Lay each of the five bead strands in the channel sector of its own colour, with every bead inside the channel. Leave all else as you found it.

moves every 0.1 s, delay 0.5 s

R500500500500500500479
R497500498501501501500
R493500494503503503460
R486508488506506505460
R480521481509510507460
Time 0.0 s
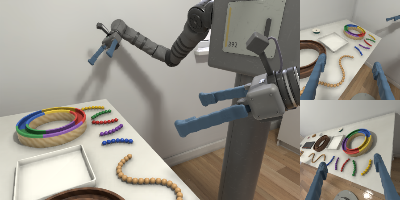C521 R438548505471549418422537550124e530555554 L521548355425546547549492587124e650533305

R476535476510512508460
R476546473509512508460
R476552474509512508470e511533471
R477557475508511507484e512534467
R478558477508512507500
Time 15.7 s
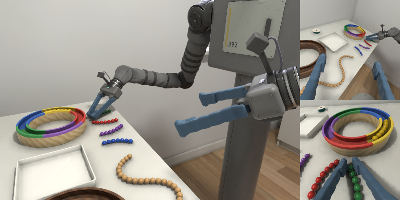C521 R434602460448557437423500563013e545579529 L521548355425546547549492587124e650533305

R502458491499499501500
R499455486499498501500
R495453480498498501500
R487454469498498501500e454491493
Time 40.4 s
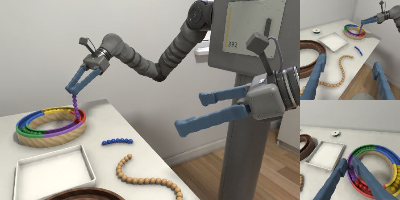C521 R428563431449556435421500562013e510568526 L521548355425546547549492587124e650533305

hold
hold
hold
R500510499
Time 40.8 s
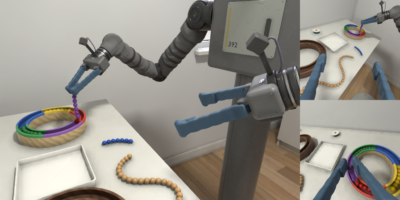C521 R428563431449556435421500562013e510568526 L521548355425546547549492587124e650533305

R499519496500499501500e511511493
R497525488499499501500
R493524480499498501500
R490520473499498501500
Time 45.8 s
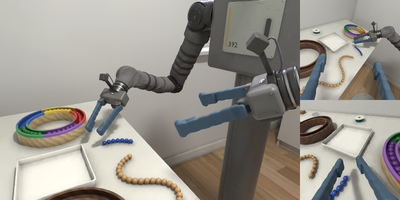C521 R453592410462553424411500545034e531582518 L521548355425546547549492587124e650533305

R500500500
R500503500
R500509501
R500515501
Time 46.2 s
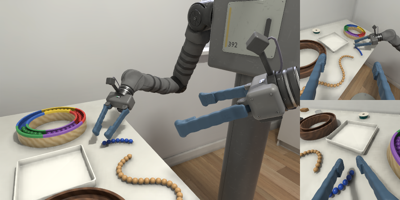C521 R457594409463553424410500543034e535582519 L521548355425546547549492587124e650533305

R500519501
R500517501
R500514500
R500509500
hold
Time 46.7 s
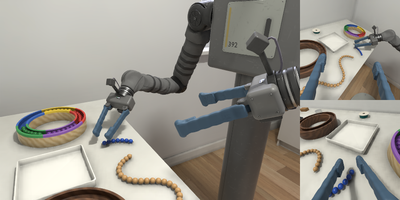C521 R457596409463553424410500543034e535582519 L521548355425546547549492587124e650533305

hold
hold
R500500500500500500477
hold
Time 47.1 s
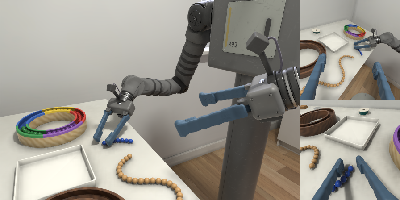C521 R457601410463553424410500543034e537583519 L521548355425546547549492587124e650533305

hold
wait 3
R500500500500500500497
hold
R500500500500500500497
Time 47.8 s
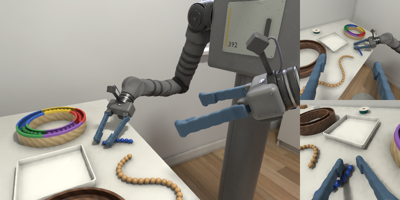C521 R457602410463553424410500543034e538583519 L521548355425546547549492587124e650533305

R500500500500500500506
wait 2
R499490502
R498479503
R496467504
R494462504
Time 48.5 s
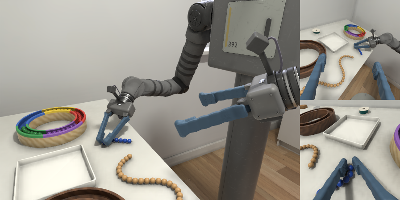C521 R457602410463553424410500543013e538583519 L521548355425546547549492587124e650533305

R492459505
R489459506499500500500
R485460507
R481461507e473490501
R475461508500501500500e469488500
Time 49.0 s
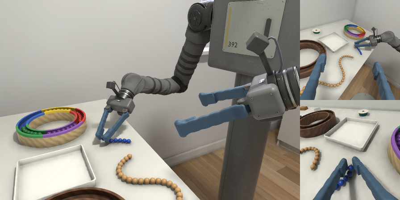C521 R457595411463553424410500543013e534582521 L521548355425546547549492587124e650533305

R467460510500502500500
R457461512499503500500
R446463514499505500500
R438469515499506501500
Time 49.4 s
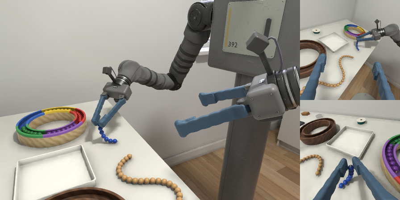C521 R454584412463553423410500543013e528579522 L521548355425546547549492587124e650533305

R433475516500507501500
R430482515500508501500e466484485
R428487514499509501500e469486481
R427493513499510501500e471488477
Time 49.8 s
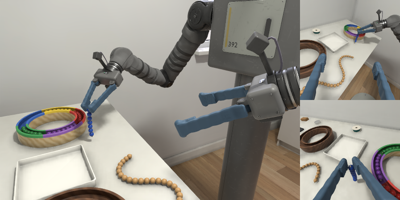C521 R442570415462553424411500545013e513573522 L521548355425546547549492587124e650533305

R427498512499511501500e472488475
R429502510500512501500e474489472
R432504508500512501500e476489471
R440505506500512501500e479491471
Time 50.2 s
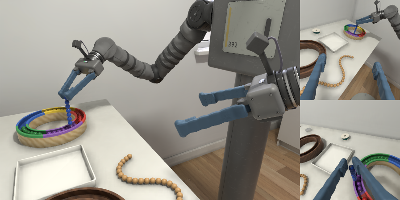C521 R424562419457552426414500550013e504568519 L521548355425546547549492587124e650533305

R449506504500511501500e483492474
R462505502500509501500e487493480
R472504502500507501500e490493488
R484503500
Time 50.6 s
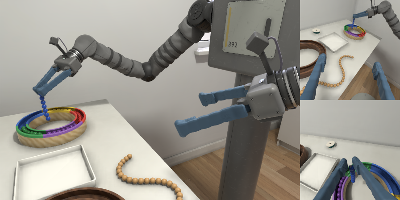C521 R400561423449551431419501559013e495564512 L521548355425546547549492587124e650533305

R492502500
hold
hold
hold
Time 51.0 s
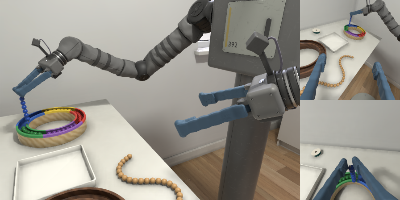C521 R381562425441551437427500569013e487560502 L521548355425546547549492587124e650533305

hold
hold
hold
hold
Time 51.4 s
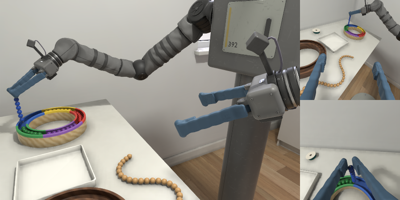C521 R378563425439550439429500571013e487560502 L521548355425546547549492587124e650533305

hold
hold
hold
hold
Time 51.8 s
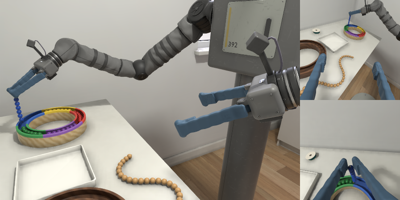C521 R378563425439550439429500571013e487560502 L521548355425546547549492587124e650533305

hold
hold
hold
hold
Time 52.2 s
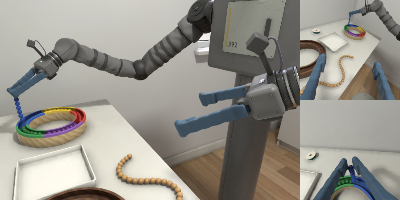C521 R378563425439550439429500571013e487560502 L521548355425546547549492587124e650533305

hold
hold
hold
hold
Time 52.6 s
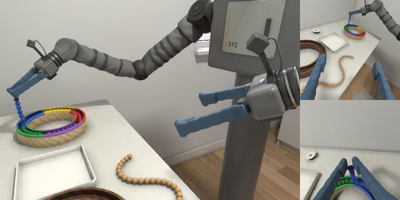C521 R378563425439550439429500571013e487560502 L521548355425546547549492587124e650533305

R499510502500502500500
R498519504500504500500
R495525512500506500500
R493523521500507500500
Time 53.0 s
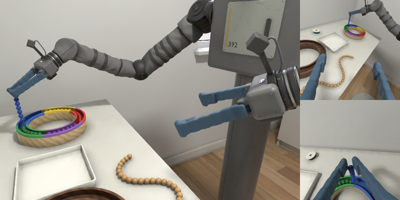C521 R378563425439550439429500571013e487560502 L521548355425546547549492587124e650533305

R492520529500507500500
R494518533500506500500
R497518534500506500500
R500519533500506500500
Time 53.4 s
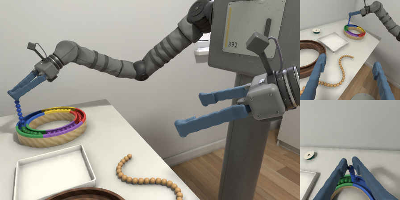C521 R378566425438551440431500572013e488561502 L521548355425546547549492587124e650533305

R503523530501505500500e517512510
R505526527501505500500
R507529524500505500500
R508530522500505500500
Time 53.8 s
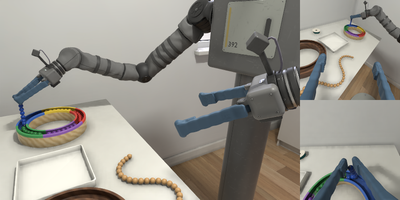C521 R375573435433550445437500578013e492564505 L521548355425546547549492587124e650533305

R507527518500504500500
R506523513500503500500
R504514508
hold
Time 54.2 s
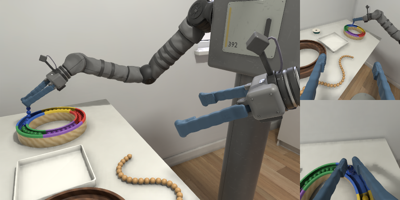C521 R376580444431551449441500580013e496567508 L521548355425546547549492587124e650533305

hold
hold
hold
R500501500500500500521
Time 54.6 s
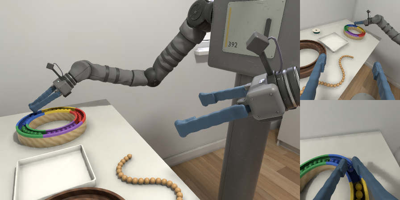C521 R378588449428551452444500583013e502571510 L521548355425546547549492587124e650533305

hold
hold
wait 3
R501494501500500500529
R503484502
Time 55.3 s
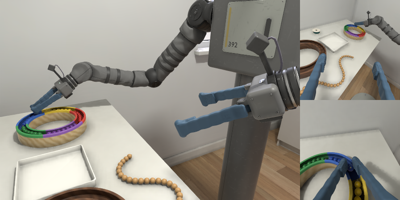C521 R379590450428551452445500583013e503571510 L521548355425546547549492587124e650533305

R509470506500500500540
R519458513500500500529
R530452520500500500540e512494532
R540453526500500500528
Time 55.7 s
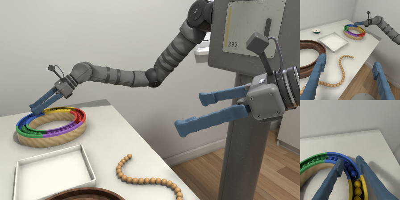C521 R379590450428551452445500583034e503571510 L521548355425546547549492587124e650533305

R544458527
R543465527
R537474523
R529481518
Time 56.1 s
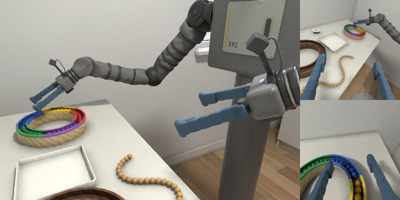C521 R381582452428550452445500583092e503570514 L521548355425546547549492587124e650533305

R519489512
R510494507
R504498503
hold
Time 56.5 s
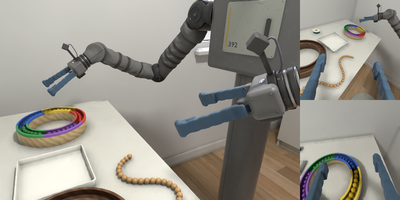C521 R394568460428550453445500584120e510568526 L521548355425546547549492587124e650533305

hold
hold
hold
hold
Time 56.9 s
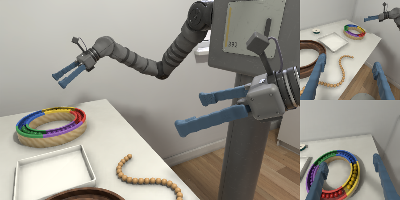C521 R402563465428550452445500583120e515567533 L521548355425546547549492587124e650533305

hold
hold
hold
hold
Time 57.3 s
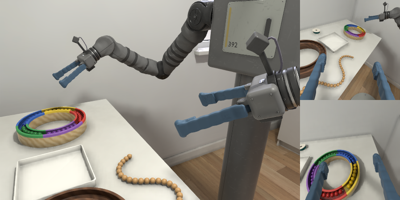C521 R402563465428550452445500583120e515567533 L521548355425546547549492587124e650533305

hold
hold
hold
hold
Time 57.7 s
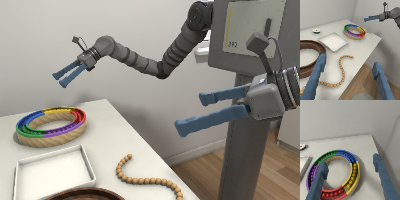C521 R402563465428550452445500583120e515567533 L521548355425546547549492587124e650533305

done
